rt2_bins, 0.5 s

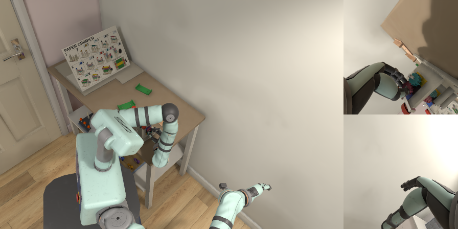R 649 -241 312, 47 7 -88, 87 13 48, 81, tips 13 -10 103, 18 89 104, 3 90 105. L 343 306 84, -49 87 -5, -87 -49 1, 11, tips 13 -27 104, 20 -52 105, 5 -51 104. Base. Camera 93 -555 1363, 24 58 -78, 96 -28 9

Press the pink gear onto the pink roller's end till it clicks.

0 128 128 128 128 128 128 0 128 128 128 128 128 128 128 128 128 133 119 128 128 128 128 208 128 128 128 128 128 128 129 128 128 128 128 128
